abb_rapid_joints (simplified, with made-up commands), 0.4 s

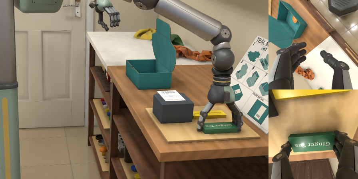R joints 77 53 -118 37 -57 19 96, 515 -673 907, 0 -10 -99, 97 -23 2, 115, tips 0 -70 146, 23 64 147, 0 62 147, -23 62 147. L joints 86 76 -94 122 -55 4 72, 476 251 1087, 23 -45 -86, -39 77 -50, 40, tips 0 30 145, 23 -28 146, 0 -28 147, -23 -28 146. Torso joints 884. Base. Camera -364 -1796 1489, 41 85 -32, 91 -42 5
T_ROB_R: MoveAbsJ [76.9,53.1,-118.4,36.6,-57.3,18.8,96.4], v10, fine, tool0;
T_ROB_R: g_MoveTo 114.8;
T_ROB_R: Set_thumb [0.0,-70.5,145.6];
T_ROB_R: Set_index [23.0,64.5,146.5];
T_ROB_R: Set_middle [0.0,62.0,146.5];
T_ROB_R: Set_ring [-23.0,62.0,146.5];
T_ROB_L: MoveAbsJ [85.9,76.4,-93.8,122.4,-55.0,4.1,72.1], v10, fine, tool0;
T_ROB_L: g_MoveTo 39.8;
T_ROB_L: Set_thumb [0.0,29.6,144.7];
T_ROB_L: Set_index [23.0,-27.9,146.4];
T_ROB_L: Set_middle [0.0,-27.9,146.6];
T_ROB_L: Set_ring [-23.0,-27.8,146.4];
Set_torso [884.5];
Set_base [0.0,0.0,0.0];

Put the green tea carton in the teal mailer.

T_ROB_R: MoveAbsJ [92.3,66.0,-115.0,59.3,-67.9,6.3,98.6], v300, fine, tool0;
T_ROB_R: g_MoveTo 99.6;
T_ROB_R: Set_thumb [0.0,-54.2,149.4];
T_ROB_R: Set_index [23.0,58.7,147.9];
T_ROB_R: Set_middle [0.0,48.0,148.5];
T_ROB_R: Set_ring [-23.0,47.9,148.5];
T_ROB_L: MoveAbsJ [85.9,76.7,-93.8,122.6,-54.9,4.1,72.1], v10, fine, tool0;
T_ROB_L: g_MoveTo 39.9;
T_ROB_L: Set_thumb [0.0,29.7,145.1];
T_ROB_L: Set_index [23.0,-27.7,146.4];
T_ROB_L: Set_middle [0.0,-28.4,146.6];
T_ROB_L: Set_ring [-23.0,-28.2,147.2];
